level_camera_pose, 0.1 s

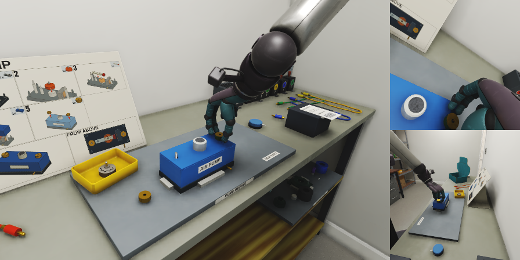R 74 271 532, 1 100 0, -50 0 87, 31, tips 15 24 124, 24 70 126, 6 70 125, -10 40 66, -22 40 58. Camera 369, 2 45 90, 100 -5 0
R519568383501600500450500587031t500500500i500500500m500500500r500500500l500500500

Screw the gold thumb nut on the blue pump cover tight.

R519568383500600500408500538030l501499501
